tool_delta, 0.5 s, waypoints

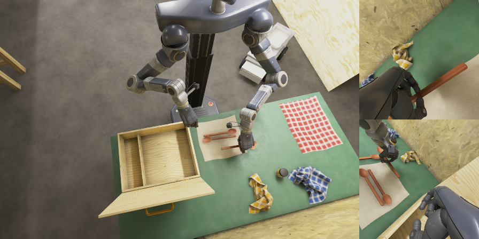R 56 978 398, 0 100 0, 55 0 -84, 12, tips 18 28 106, 17 66 108, 6 43 74, -10 40 66, -21 39 60. L 362 1144 304, -1 100 -1, -17 0 99, 2, tips 17 -34 106, 18 -58 108, 7 -45 65, -10 -42 57, -22 -41 52. Base. Camera 2060, 0 92 39, 100 0 0

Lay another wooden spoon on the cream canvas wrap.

R500500500500500500499t500501500i500500500m500500500r500500500l500500500 L533553501500500500498t500496498i501504498m500500500r500501500l500500500 B500500500
